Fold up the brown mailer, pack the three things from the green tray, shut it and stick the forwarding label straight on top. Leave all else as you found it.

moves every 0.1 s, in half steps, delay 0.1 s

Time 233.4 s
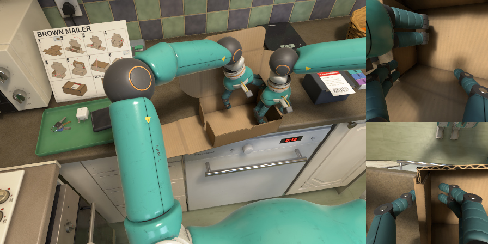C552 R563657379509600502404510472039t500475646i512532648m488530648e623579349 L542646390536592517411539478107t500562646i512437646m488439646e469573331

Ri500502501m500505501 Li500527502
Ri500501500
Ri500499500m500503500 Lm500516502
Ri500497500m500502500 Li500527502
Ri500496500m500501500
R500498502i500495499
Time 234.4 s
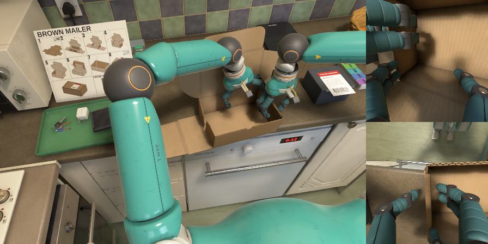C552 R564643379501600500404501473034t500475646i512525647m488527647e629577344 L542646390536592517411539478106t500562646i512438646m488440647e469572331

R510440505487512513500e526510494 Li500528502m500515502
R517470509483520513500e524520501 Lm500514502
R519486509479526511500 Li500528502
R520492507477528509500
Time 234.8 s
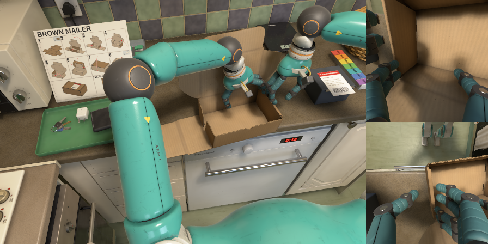C552 R567633379490599488402488487033t500475646i512525647m488525647e634579343 L542646390536592517411539478105t500562646i512439646m488440647e468573331

R521494509479528511500
R521496509479528511500 Li500528502m500513502
R521496509479528511500
R521496509479526511500
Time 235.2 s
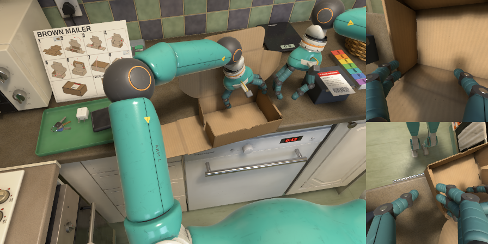C552 R571632380477594476403479511033t500475646i512525647m488525647e638583343 L542646390536592517411539478105t500562646i512439647m488441647e468573331

R520496507477528511500 Lm500512502
R516498507477528509500
R513506509477526509500e512510497
R509512510479526511500e514508495 Lm500511502
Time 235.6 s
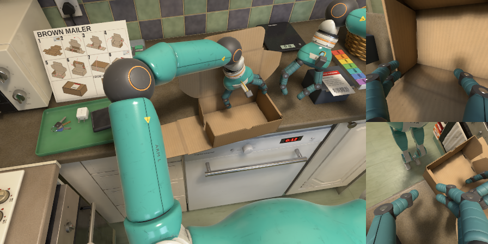C552 R575631381463586466410475535033t500475646i512525647m488525647e642586342 L542646390536592517411539478105t500562646i512439647m488440647e468572331

R503516510479528511500
R498522508479528511500
R499524510479528511500
R499522510477528511500 Li500529502
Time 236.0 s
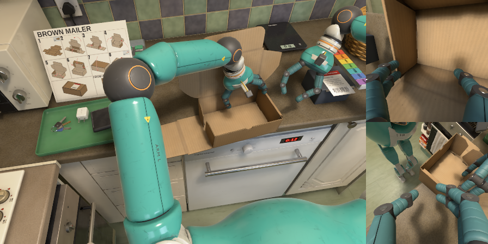C552 R575635383448577462422475557033t500475646i512525647m488525647e645590342 L542646390536592517411539478105t500562646i512439647m488440647e469572331

R496522508477528511500 Lm500510502
R496524508479528511500 Lm500510501
R496524508479528511500
R498524508479528511500
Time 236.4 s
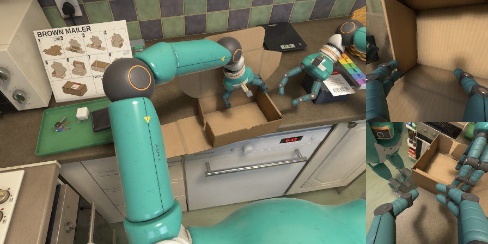C552 R574640385434565463438480576033t500475646i512525647m488525647e649594342 L542646390536592517411539478105t500562646i512439647m488440647e469572331

R498524508479528511500 Lm500509501
R496522508479528511500
R496522508477528511500
R496522508477526511500
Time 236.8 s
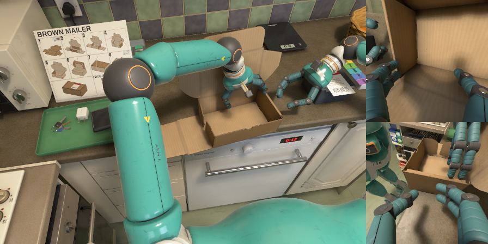C552 R574644386421552468457490590033t500475646i512525647m488525647e653599340 L542646390536592517411539478105t500562646i512439647m488440647e468572331

R498524508479526511500 Li500529501m500508501
R498522506481526511500
R498514504488518507500
hold
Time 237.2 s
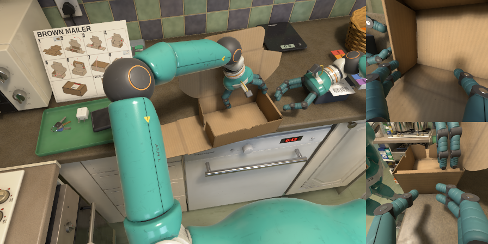C552 R573648387412542476474500597033t500475646i512525647m488525647e656602337 L542646390536592517411539478105t500562646i512439647m488440647e468572331

Li500529501m500507501
hold
hold
Li500530501m500507501
R498500502
Lm500506501
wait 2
Rt500495501i500504501m500503501
R498502502t500476503i500523503m500523503 Lm500505501
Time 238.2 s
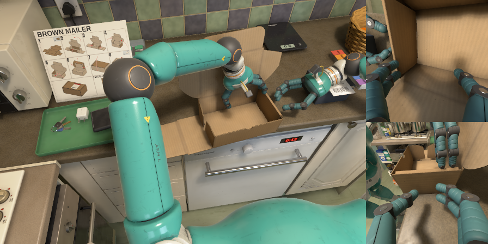C552 R573648387412542477474500597033t500475646i512525647m488525647e656602337 L542646390536592517411539478105t500562646i512439647m488440647e469572331

Rt500448497i500548498m500548498
Rt500438485i500560489m500560489
Rt500449479i500550483m500550483
Rt500470481i500534481m500534481
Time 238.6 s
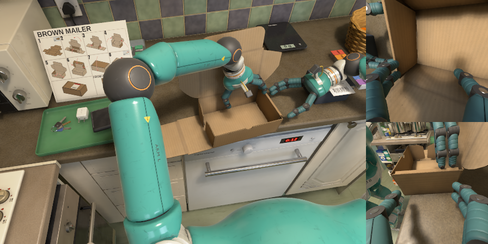C552 R573648387412542477474500597126t500419641i512578645m488577644e656602337 L542646390536592517411539478105t500562646i512439646m488440647e469572331

Rt500488491m500518487 Li500531501m500504501
hold
Rt500495495
Rt500497497
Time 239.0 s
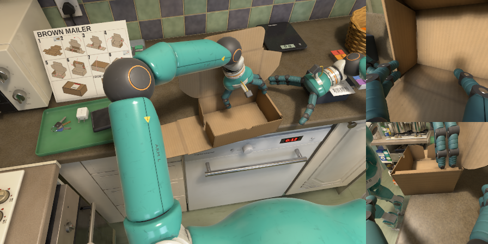C552 R573648387412542477474500597126t500400628i512601629m488602629e656602337 L542646390536592517411539478105t500562646i512439646m488440647e469572331

R492502500t500504503i500493504m500493504
R476506495t500512510i500487509m500487509
R459510488i500487509m500487509
R451512487t500512510i500489508m500488508e485492513 Lm500503500
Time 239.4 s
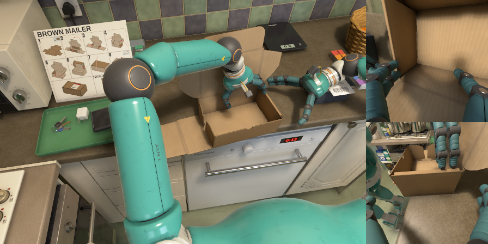C552 R569649386412542477474500597126t500406633i512593635m488594635e655602339 L542646390536592517411539478105t500562646i512439646m488440647e469572331

R455512489t500506504i500491505 Li500532501
R467508492t500506504i500494503m500493504
R482506495t500505503i500493504m500495503
R490504497t500506503i500490505m500495503
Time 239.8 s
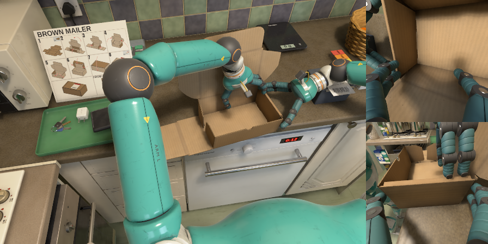C552 R561651384412542477475500597126t500415640i512588638m488583641e653601340 L542646390536592517411539478105t500562646i512439646m488441647e468572331

Rt500506503i500489506m500495502 Lm500502501
Rt500507503i500488506m500495502 Lm500501501
Rt500507503i500488506m500494502
Rt500508504i500488506m500494503 Lm500501500
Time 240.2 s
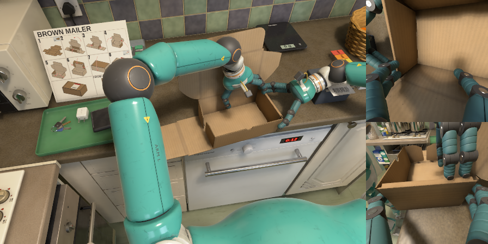C552 R561651384412542478475500597126t500417640i512587639m488582642e653601340 L542646390536592517411539478105t500562646i512439646m488441647e468573331

Rt500508504i500487506m500493503
Rt500509504m500492504 Lm500501500
Rt500509504i500487506m500491504 Lm500499500
Rt500510504m500490504
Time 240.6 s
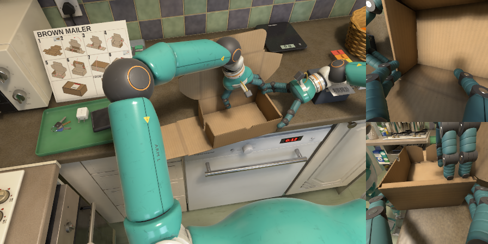C552 R561651384412542478475500597126t500419642i512584640m488581642e653601340 L542646390536592517411539478105t500562646i512439646m488441647e468573331

Rt500510504i500487506m500489504
Rt500508503i500489505m500490504 Li500531502
Rt500506503i500490505m500491504 Lm500499500
Rt500504502i500492504m500492503
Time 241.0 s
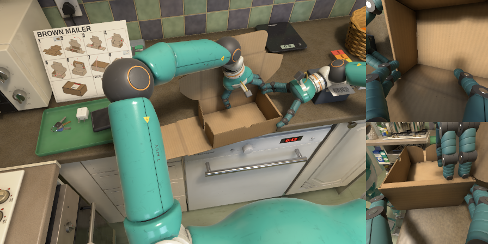C552 R561651384412542478475500597126t500420642i512583641m488580643e653601340 L542646390536592517411539478105t500562646i512439646m488440647e468573331

Rt500503501i500493503m500494502
Rt500501500i500495502m500496501 L494526498
Rt500499500i500497502m500497502 L494524498
Rt500501501i500495503m500494503 L494522498
Rt500506503i500492504m500491504 L494518496
Rm500492504 L496516496
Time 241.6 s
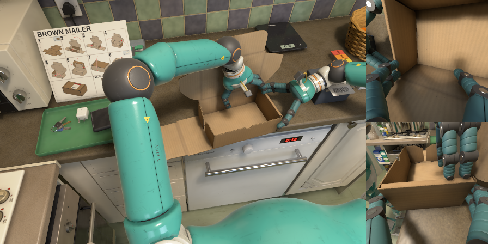C552 R561651384412542477475500597126t500418641i512584641m488581642e653601341 L542646390536592517411539478105t500562646i512440647m488439647e468572331

Rt500504501i500495502m500495502 L496516496
Rt500501501i500497502m500496502 L496516496
R498502498498498500500 L494514496i500528501
Rt500503502i500496502m500494503 L494512496i500527501
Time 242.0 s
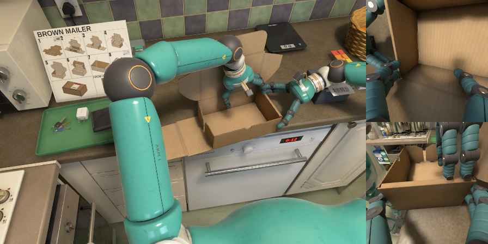C552 R560651384412542477475500597126t500418641i512584641m488581642e653601341 L542645389535592516410538477104t500562646i512443648m488439647e469572330

Rt500503501m500495502 L496510498i500525501
Rt500501501i500497501m500496502 L496510498i500524501
Rt500501500i500498501m500498501 Li500522501
Rt500500499 Li500520501
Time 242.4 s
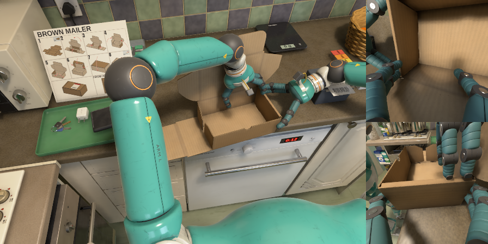C552 R560651384412542476474500597126t500417641i512583641m488580643e653601341 L542644389534593516410537478102t500562646i512446648m488439647e470572330

Rm500499500 Li500518500
Li500517500
R500500502t500503502i500497501m500497501 Li500516500
Rt500508504i500495502m500494502 Li500515501
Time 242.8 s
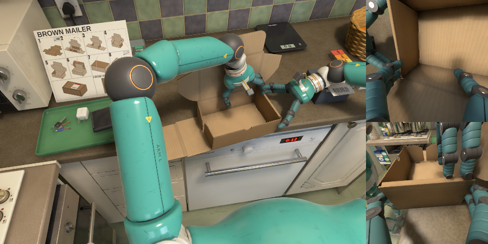C552 R560651384412542476474500597126t500417640i512584641m488581642e653601341 L542644389534593516410537478102t500562646i512445648m488439647e470572330

Rt500514506i500491504m500489504 L496512498i500514501
Rt500517507i500488505m500487505 L498506500i500513501
Rt500515506 L498500500i500512501
Rt500511505i500491504 L500494500i500510501
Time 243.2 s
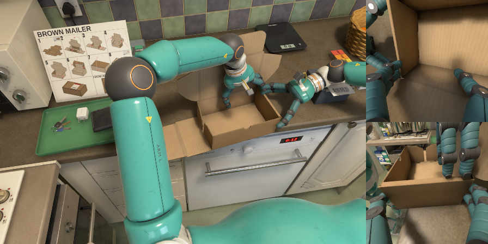C552 R560651384412542476474501597126t500421642i512581642m488579643e653601341 L542644389533593516409536477102t500562646i512446648m488439647e470571330

Rt500508504i500494503m500491504 L502492500i500507500
Rt500508504i500491505 L502496498i500502500
Rt500505502i500490505m500501501 Li500498500
Rt500492496i500504498m500510496 Li500494500
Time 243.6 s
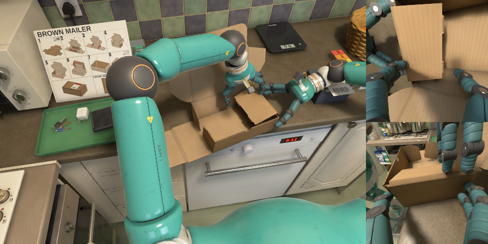C552 R560651384412542476474501597126t500427646i512575646m488570647e653601341 L542643389532594515409535477099t500562646i512453648m488439647e471571330

Rt500487493i500508495m500512495 Li500492499
Rt500487494i500510495 Li500491499
Rt500495498i500505498 L500500502i500492499
Rt500501500i500501500 Li500494499
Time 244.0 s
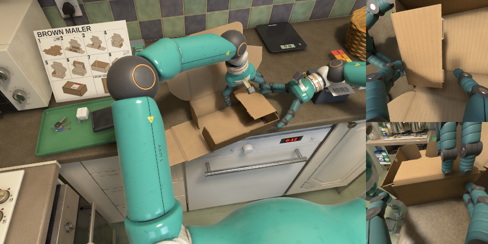C552 R560651384412542476474501597126t500415640i512582642m488581643e653601341 L542643389531594515409534478103t500562646i512444647m488439647e471571330

hold
R500500500 L500500500
L500494500t500505500i500494500m500495500
L498478498500500498500t500510501i500489501m500488500
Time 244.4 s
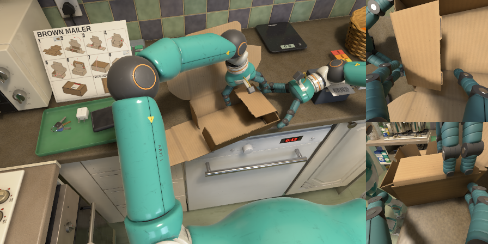C552 R560651384412542476474501597126t500417640i512582642m488582642e653601341 L542642389531594515409534478108t500563646i512438647m488438647e471571330

L490460495500498494500t500519496i500479495m500479495
L471452484499492484500t500525489i500475488m500475488
L456450473498486474500t500527483i500472484m500472484
L446454463498486470500t500523483i500478486m500478486
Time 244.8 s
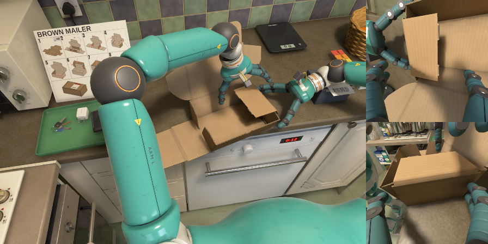C552 R560651384412542476474501597126t500417640i512582642m488582642e653601341 L537632386541590517415544472126t500590637i512411638m488410638e460568324

L441462459498486468500t500514488
L439474456498484466500t500505494
L437484450496484466500i500498498
L437490446496486468500
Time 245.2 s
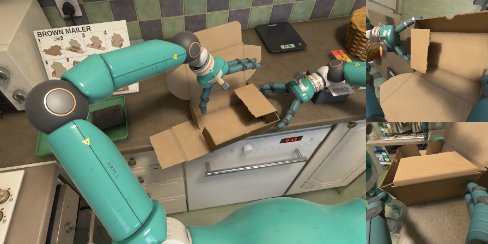C552 R560651384412542476474501597126t500417640i512582642m488582642e653601341 L523625376560577522433564462126t500602626i512398629m488398629e436571310

L437492446498486468500e398558428
L437494444498484466500e399576422
L437496446496484468500e411582417
L441498447496486468500e429582416
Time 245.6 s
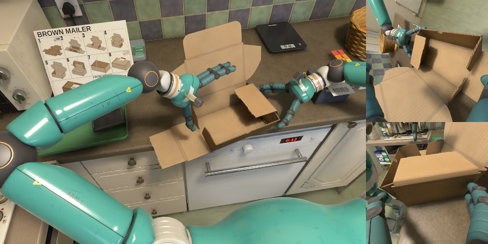C552 R560651384412542476474501597126t500417640i512582642m488582642e653601341 L510623364574560530456577455126t500602626i512399629m488398629e414586293

L447502453494486470500e447574419
L458508464488484475500
L469518476481484477500
L483528487477486479500
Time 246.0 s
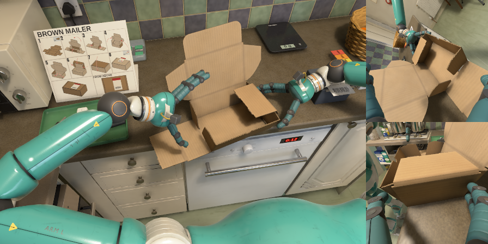C552 R560651384412542476474501597126t500417640i512582642m488582642e653601341 L500625355581546535479580444126t500602626i512399629m488398629e406600277

L490534495473486482500
L492534496471486482500
L494534496471486482500
L494536496473486482500
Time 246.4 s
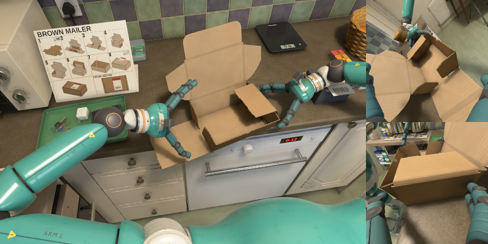C552 R560651384412542476474501597126t500417640i512582642m488582642e653601341 L498632354584542535497568426126t500602626i512399629m488398629e404603274

L494536496473486482500
L494536496471486484500
L494536496471484484500
L494536496473484482500
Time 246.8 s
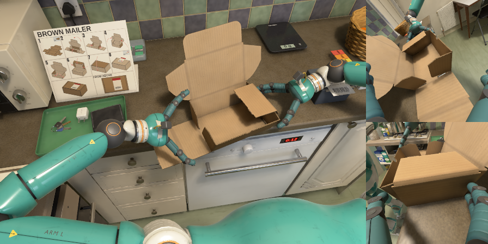C552 R560651384412542476474501597126t500417640i512582642m488582642e653601341 L497640354585538536514549414126t500602626i512399629m488398629e404604273

L494534498473486482500
L496534502471486484500
L503534512471486486500
L509532523471486486500
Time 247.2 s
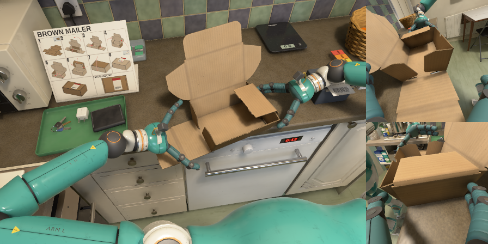C552 R560651384412542476474501597126t500417640i512582642m488582642e653601341 L496647355586534537529527408126t500602626i512399629m488398629e404605275

L512530533469488486500
L514528539469488486500e514484561
L514524535473490488500
L509512519486494495500
